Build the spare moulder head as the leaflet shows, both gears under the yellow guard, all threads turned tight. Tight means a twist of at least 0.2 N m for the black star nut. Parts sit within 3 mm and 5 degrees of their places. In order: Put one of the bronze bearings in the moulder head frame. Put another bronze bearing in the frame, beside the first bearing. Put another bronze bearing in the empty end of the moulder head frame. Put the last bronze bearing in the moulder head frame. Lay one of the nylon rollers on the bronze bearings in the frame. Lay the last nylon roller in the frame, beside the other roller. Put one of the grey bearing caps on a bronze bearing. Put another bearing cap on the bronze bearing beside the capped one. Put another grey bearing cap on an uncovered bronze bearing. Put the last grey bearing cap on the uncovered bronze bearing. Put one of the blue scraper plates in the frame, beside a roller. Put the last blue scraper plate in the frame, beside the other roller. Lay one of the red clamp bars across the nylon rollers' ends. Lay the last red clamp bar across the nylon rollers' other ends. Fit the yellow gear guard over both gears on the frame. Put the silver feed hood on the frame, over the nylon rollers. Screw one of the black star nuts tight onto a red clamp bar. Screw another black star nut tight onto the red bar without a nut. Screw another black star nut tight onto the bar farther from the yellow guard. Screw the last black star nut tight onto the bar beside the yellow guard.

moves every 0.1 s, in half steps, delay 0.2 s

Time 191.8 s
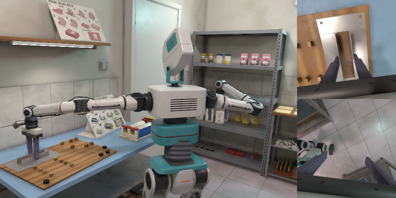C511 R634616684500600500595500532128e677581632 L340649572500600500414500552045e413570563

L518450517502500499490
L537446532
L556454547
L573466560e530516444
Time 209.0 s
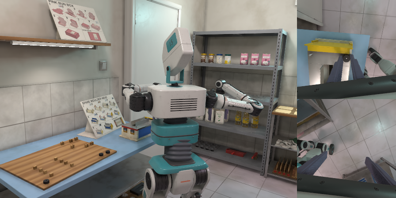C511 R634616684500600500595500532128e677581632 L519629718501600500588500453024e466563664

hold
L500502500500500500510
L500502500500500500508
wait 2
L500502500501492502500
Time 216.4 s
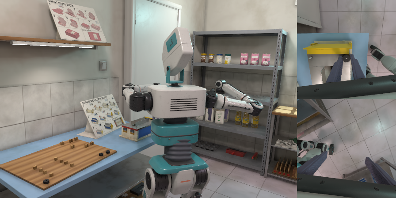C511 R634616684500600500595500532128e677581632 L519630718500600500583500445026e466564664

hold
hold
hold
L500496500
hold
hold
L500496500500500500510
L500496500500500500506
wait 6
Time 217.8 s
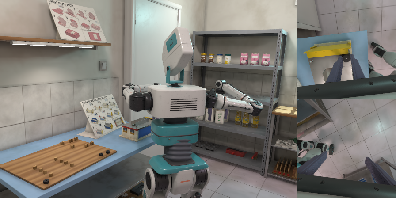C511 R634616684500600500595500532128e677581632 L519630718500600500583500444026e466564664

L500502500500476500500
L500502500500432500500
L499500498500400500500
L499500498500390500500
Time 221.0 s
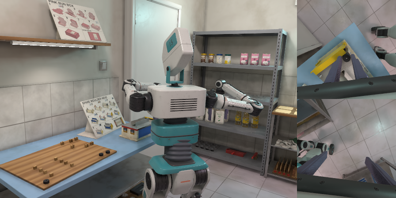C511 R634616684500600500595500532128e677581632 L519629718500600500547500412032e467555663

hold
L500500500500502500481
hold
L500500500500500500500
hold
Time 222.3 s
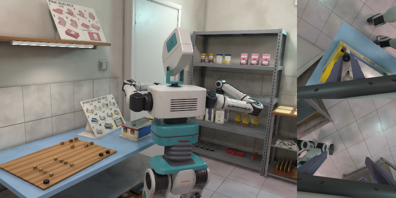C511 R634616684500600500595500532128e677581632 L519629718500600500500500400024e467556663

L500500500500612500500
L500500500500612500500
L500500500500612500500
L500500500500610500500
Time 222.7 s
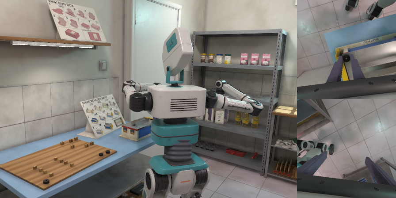C511 R634616684500600500595500532128e677581632 L519629718500600500425500433024e467558663

L500500500500610500500
L500500500500612500500
L500500500500612500500
L500500500500612500500
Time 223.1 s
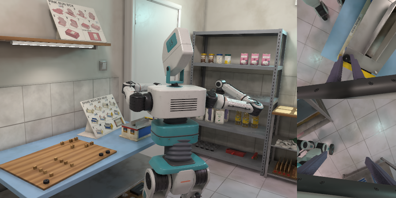C511 R634616684500600500595500532128e677581632 L519629718500600500402500521024e467560664

L500500500500612500500
L500500500500612500500
L500500500500612500500
L500500500500612500500
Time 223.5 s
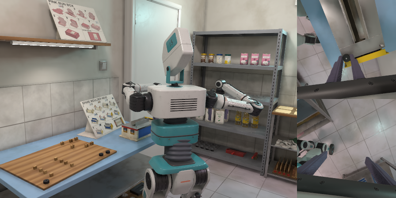C511 R634616684500600500595500532128e677581632 L519629718500600500441500581024e467561664

L500500500500612500500
L500500500500612500500
L500500500500612500500
L500498500500612500500
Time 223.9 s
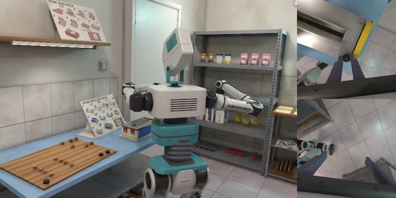C511 R634616684500600500595500532128e677581632 L519629718500600500531500595024e466562664

L500498500500612500500
L500498500500612500500
L500498500500610500500
L500498500500610500500
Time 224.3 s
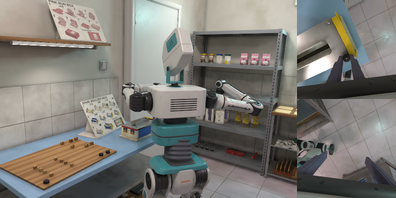C511 R634616684500600500595500532128e677581632 L519629718500600500586500550024e466563664

L500498500500612500500
L500498500500612500500
L500498500500588500500
L500498500500542500500
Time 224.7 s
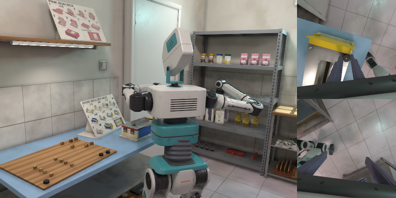C511 R634616684500600500595500532128e677581632 L519630718500600500595500470024e466563664

hold
hold
L500498500500500500510
L500498500500500500507
hold
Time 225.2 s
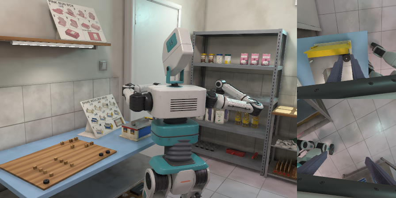C511 R634616684500600500595500532128e677581632 L519630718500600500583500444024e466564664

hold
L500500500500492500500
L500502500500454500500
L500502500500414500500
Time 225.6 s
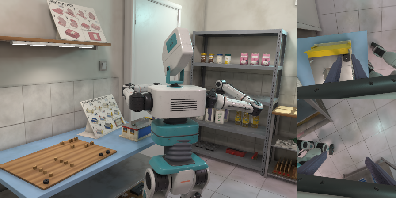C511 R634616684500600500595500532128e677581632 L519629718500600500583500444031e466563664

L500500500500394500500
L500500500500388500500
L500500500500388500500
L500500500500388500500
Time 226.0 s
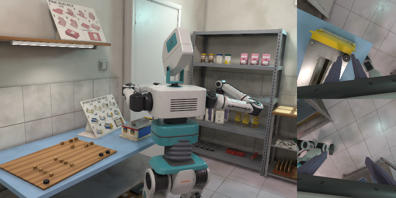C511 R634616684500600500595500532128e677581632 L519629718500600500600500505031e466563664

L500500500500388500500
L500500500500388500500
L500500500500388500500
L500500500502388499500
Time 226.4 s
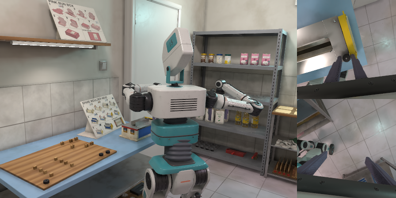C511 R634616684500600500595500532128e677581632 L519629718500600500563500578031e467563664

L500500500502390499500e496490498
L499500498500390500500
L500500500500388500500
L500500500500388500500
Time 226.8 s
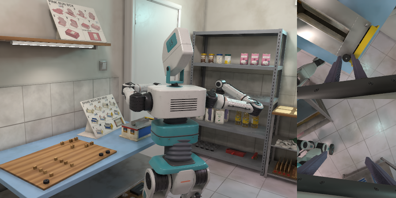C511 R634616684500600500595500532128e677581632 L518629718500600500485500599031e466562664

L500500500500388500500
L500500500500388500500
L500500500500388500500
L500500500500388500500
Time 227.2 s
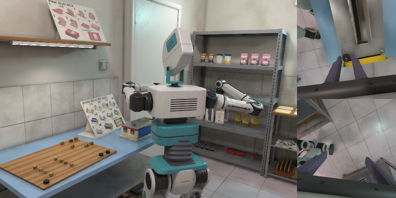C511 R634616684500600500595500532128e677581632 L519629718500600500416500555031e467560664

L500500500500390500500
L500500500500390500500
L500500500500388500500
L500500500500388500500
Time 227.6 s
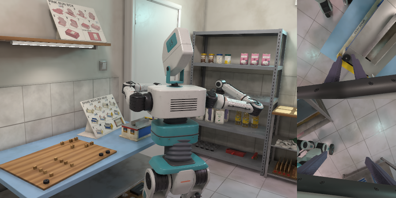C511 R634616684500600500595500532128e677581632 L519629718500600500403500475031e467560664

L500498500500388500500
L500498500500388500500
L500500500500388500500
L500502500500388500500
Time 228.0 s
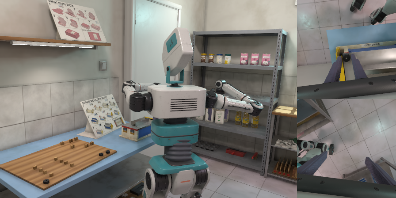C511 R634616684500600500595500532128e677581632 L519629718500600500454500411031e467558663

L500500500500390500500
L500500500500398500500e504484499
L500500500500434500500
hold
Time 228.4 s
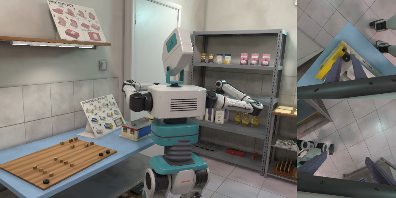C511 R634616684500600500595500532128e677581632 L519629718500600500534500406031e467557663

hold
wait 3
L500502500
hold
hold
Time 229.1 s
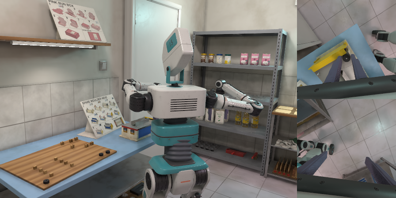C511 R634616684500600500595500532128e677581632 L519629718500600500551500414031e467555663

hold
L500500500500500500481
hold
hold
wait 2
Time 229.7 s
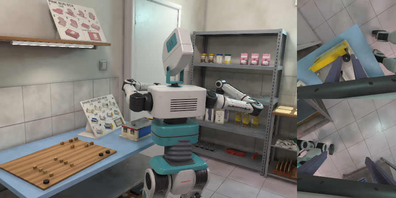C511 R634616684500600500595500532128e677581632 L519630718500600500551500414027e467555663

hold
L500500500500524500500
L500500500500568500500
L500500500500600500500
L498500501500610500500
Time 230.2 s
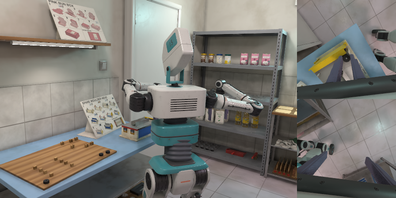C511 R634616684500600500595500532128e677581632 L519630718500600500545500411025e467555663

L498500501500612500500
L498500501500612500500
L498500501500612500500
L498500501500612500500
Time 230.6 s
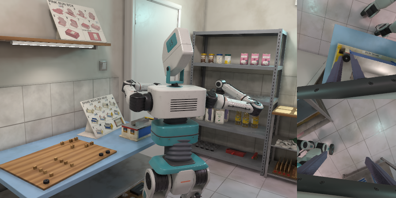C511 R634616684500600500595500532128e677581632 L519630718500600500469500405025e467557663

L498500501501612502500
L498500501501612502500
L502500499500612500500
L499500498500612500500
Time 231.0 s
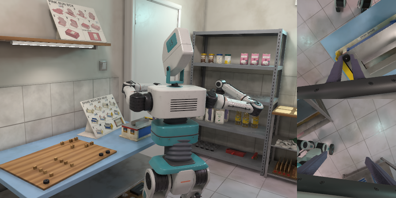C511 R634616684500600500595500532128e677581632 L518630718500600500409500459025e467559663

L499500498500612500500
L499500498500612500500
L499500498500614500500
L497500500498614501500
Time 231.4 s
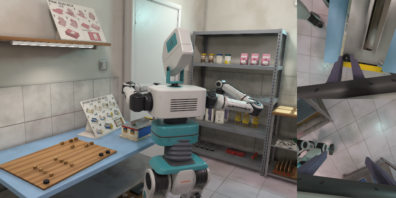C511 R634616684500600500595500532128e677581632 L519630718500600500408500540024e466560664

L497500500498612501500
L497500500500612500500
L497500500500614500500
L497498500501614502500
